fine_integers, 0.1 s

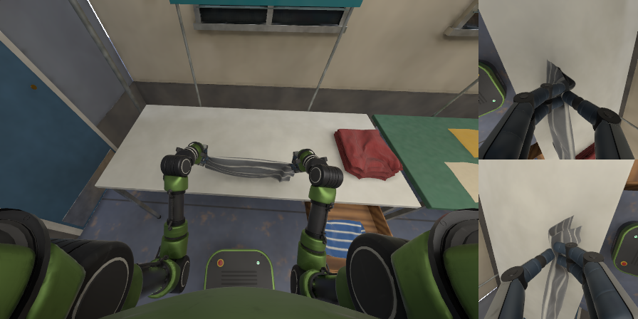R 511 -258 991, 43 3 -90, -89 -15 -43, 0, tips 0 -13 146, 12 1 146, -12 2 147. L 546 165 991, 41 -10 -90, 86 -30 43, 0, tips 0 14 142, 12 2 144, -12 2 144. Base. Head 0 55. Camera 105 0 1613, 57 0 -82, 0 -100 0
51081,-25816,99093,-21243,18188,-4440,0,0,-1315,14589,1152,138,14600,-1151,191,14693,54647,16539,99055,22548,16204,4026,0,0,1383,14237,1151,159,14407,-1152,232,14425,0,0,0,-1,9596

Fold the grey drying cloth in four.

51075,-25816,99100,-21240,18183,-4448,0,0,2121,12436,1152,-2314,13103,-1152,-2457,13041,54638,16548,99057,22547,16203,4030,0,0,-1126,12849,1151,2171,13168,-1152,2202,13167,22,0,0,-7,9569
